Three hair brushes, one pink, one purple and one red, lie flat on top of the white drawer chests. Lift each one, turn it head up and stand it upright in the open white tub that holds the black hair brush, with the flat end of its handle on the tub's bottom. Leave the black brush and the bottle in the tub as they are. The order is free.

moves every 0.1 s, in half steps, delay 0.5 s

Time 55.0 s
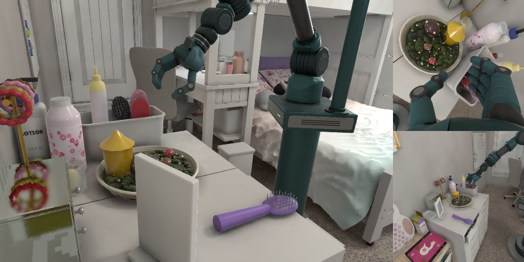C520 R479542441444576466417448519045t500467644i535531647m512530647r488531647l465531647

R536520449515464509500
R537524450515466509500
R537526450517466508500
R537526450517464508500
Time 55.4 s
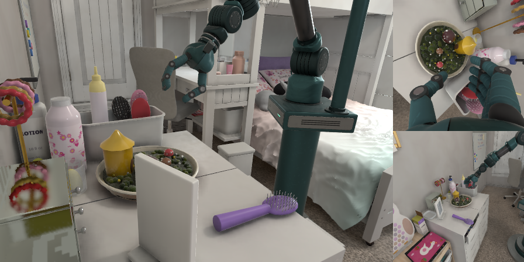C520 R487542430449577462419442492045t500467644i535531647m512530647r488531647l465531647

R537526450517464508500
R534528450517464508500
R536526449517464508500
R534528450517464508500
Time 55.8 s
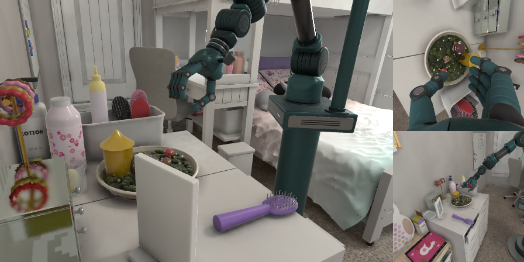C520 R495547419454579460428440466045t500467644i535531647m512530647r488531647l465531647

R538526447517464508500
R537526450516466506500
R537526450516466506500
R537526450517464508500
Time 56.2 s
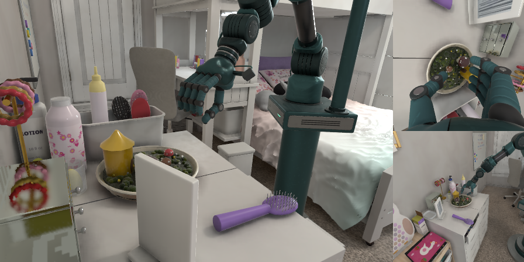C520 R502552409459581459443442442045t500467644i535531647m512530647r488531647l465531647

R536526449515464509500
R536526449515464509500
R536528449517464508500
R538526447517464508500
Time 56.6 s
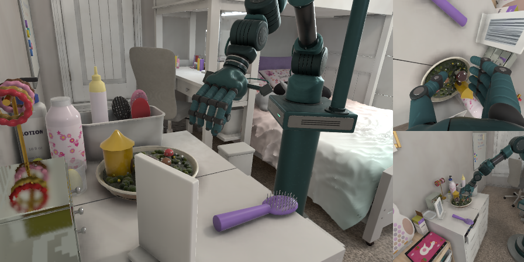C520 R510558399465584459462448424045t500467644i535531647m512530647r488531647l465531647

R536526449517464508500
R537526450517466508500
R535528451517466508500
R534528450515464509500
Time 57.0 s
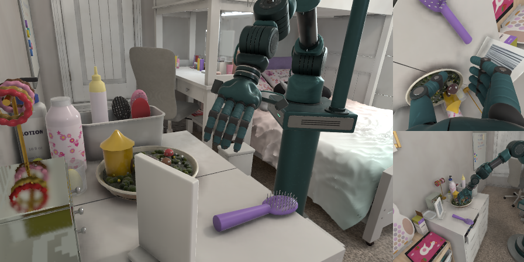C520 R517563389470587461486456411045t500467644i535531647m512530647r488531647l465531647

R530534457515464509500
R525540465517466508500
R515546479516468506500
R507548488514470507500
